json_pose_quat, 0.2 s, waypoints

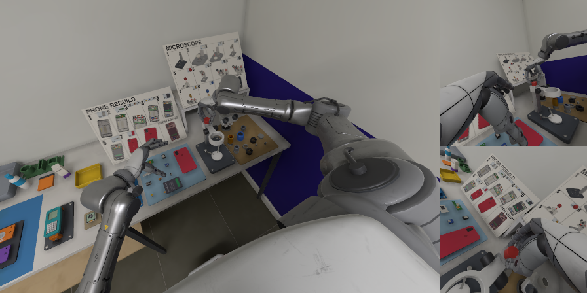R 696 -286 202, 0 1 -100, 92 38 1, 22, tips 16 32 134, 27 70 135, 7 71 135, -11 47 60. L 552 -32 222, 19 -65 -73, -80 33 -50, 104, tips 9 10 133, 25 -112 135, 7 -113 135, -11 -113 131. Base. Head -29 50. Camera 124 -40 741, 56 -31 -77, -49 -87 0
{"right": {"position": [0.696, -0.286, 0.202], "rotation": [0.001, -0.556, -0.831, -0.005], "gripper": 0.022, "thumb": [0.016, 0.032, 0.134], "index": [0.027, 0.070, 0.135], "middle": [0.007, 0.071, 0.135], "ring": [-0.011, 0.047, 0.060]}, "left": {"position": [0.552, -0.032, 0.222], "rotation": [0.083, 0.453, -0.813, 0.356], "gripper": 0.104, "thumb": [0.009, 0.010, 0.133], "index": [0.025, -0.112, 0.135], "middle": [0.007, -0.113, 0.135], "ring": [-0.011, -0.113, 0.131]}, "base": [0.000, 0.000, 0.000], "head": [-0.507, 0.873]}

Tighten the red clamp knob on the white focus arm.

{"right": {"position": [0.696, -0.284, 0.203], "rotation": [-0.001, -0.637, -0.771, -0.005], "gripper": 0.006, "thumb": [0.019, 0.062, 0.122], "index": [0.023, 0.057, 0.130], "middle": [0.006, 0.055, 0.129], "ring": [-0.011, 0.046, 0.061]}, "left": {"position": [0.552, -0.031, 0.222]}, "head": [-0.504, 0.873]}
